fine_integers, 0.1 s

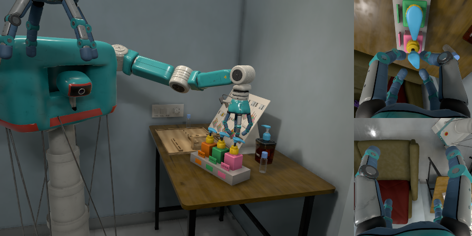R 514 -319 1216, 0 0 -100, 0 100 0, 126, tips 0 -73 123, 72 0 123, 0 72 123, -72 0 123. L 612 324 937, 0 -1 -100, -41 91 0, 35, tips 0 25 124, 25 0 124, 0 -24 123, -25 0 123. Base. Camera 895 -562 1222, -51 82 -26, 84 53 3
51355,-31902,121567,-12,-31410,-1,12610,0,-7257,12321,7239,0,12327,0,7238,12328,-7238,0,12328,61236,32419,93704,6638,-30643,86,3521,0,2466,12354,2465,0,12356,0,-2394,12305,-2526,0,12345,0,0,0

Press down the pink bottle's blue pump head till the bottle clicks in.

51289,-31922,121554,-12,-31414,-2,12610,0,-7253,12323,7235,0,12329,0,7235,12329,-7235,0,12329,61198,32434,93760,6645,-30661,100,3513,0,2440,12354,2420,0,12355,0,-2372,12308,-2406,0,12286,-21,8,2
